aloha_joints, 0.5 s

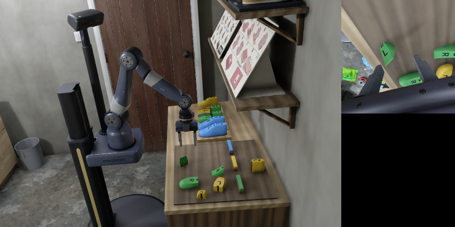R joints 16 28 98 -19 52 -90, 438 -167 126, -2 -26 -97, 100 -8 0, 62. Torso joints 498. Base. Camera 438 -1531 1005, -5 89 -45, 99 0 -10
[0.281, 0.496, 1.717, -0.326, 0.902, -1.567, 0.57, 0.498, 0.000, 0.000, 0.000]

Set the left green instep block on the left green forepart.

[0.210, 0.434, 1.886, -0.692, 0.753, -1.447, 0.56, 0.498, 0.000, 0.000, 0.000]
